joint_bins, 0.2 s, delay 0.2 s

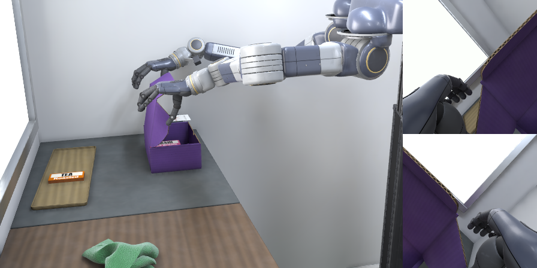R joints 30 66 -49 51 82 -44 -42, 756 -184 204, 42 25 -87, 70 51 49, 73, tips 7 2 123, 21 89 126, 4 89 126, -12 90 122, -27 90 109. L joints 33 92 -103 95 20 -62 90, 646 123 205, 49 7 -87, -87 0 -49, 73, tips 8 -1 123, 21 -89 126, 4 -89 125, -13 -90 122, -27 -88 110. Torso joints 618. Base. Camera 271 1506 610, 16 -94 -31, -99 -16 -3

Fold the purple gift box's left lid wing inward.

112 142 133 96 144 96 108 185 124 127 127 128 128 128 128 128 128 128 128 128 128 128 128 127 129 132 113 165 159 98 182 129 127 128 128 128 128 128 128 128 128 128 128 128 128 128 128 128 128 128
